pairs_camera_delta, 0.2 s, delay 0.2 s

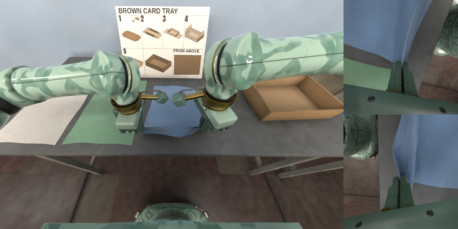R 99 40 358, -1 59 81, -29 -78 56, 2. L -106 47 390, 0 58 81, -2 81 -58, 2. Base. Head 0 54. Camera 398, 0 -58 -81

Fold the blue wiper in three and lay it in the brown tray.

R: position x=+1 y=-22 z=+6 rotation rx=+0.2 ry=+5.2 rz=+7.3 grip=-2 | L: position x=+0 y=-21 z=+2 rotation rx=+0.0 ry=+0.2 rz=+0.3 grip=-2 | base forward=+0 left=+0 turn_left=+0.0
